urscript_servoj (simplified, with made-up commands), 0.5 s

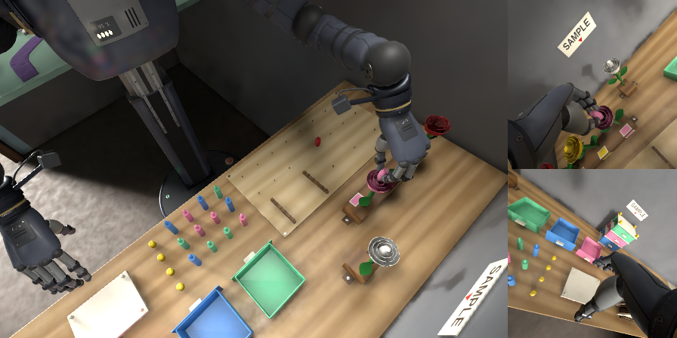R joints 43 82 -63 133 -141 59 -117, 430 -310 214, 0 0 -100, 100 0 0, 96, tips 15 -12 123, 21 106 124, 4 106 125, -13 107 122, -28 104 102. L joints 41 38 -25 85 41 -74 11, 646 320 220, 0 0 -100, -99 11 0, 9, tips 15 -35 125, 24 -60 125, 6 -59 126, -10 -43 56, -22 -42 51. Torso joints 820. Base. Camera 772 -32 742, -48 21 -85, 54 84 -10
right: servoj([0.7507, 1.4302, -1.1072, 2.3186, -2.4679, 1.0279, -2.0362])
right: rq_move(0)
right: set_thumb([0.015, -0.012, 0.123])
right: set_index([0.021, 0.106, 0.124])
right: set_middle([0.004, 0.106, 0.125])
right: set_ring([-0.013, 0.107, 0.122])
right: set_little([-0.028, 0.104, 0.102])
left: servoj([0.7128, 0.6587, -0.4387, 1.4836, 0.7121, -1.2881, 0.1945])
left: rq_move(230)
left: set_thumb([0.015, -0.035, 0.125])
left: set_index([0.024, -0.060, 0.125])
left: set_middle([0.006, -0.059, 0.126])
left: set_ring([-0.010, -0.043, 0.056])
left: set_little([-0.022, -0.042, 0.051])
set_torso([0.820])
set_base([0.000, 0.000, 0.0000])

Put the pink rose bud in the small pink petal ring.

left: servoj([0.6900, 0.6516, -0.4423, 1.4665, 0.7005, -1.2513, 0.1885])
left: rq_move(255)
left: set_thumb([0.016, -0.047, 0.120])
left: set_index([0.023, -0.054, 0.123])
left: set_middle([0.006, -0.053, 0.124])
left: set_ring([-0.010, -0.042, 0.056])
left: set_little([-0.021, -0.042, 0.051])
set_base([0.000, 0.000, -0.0002])
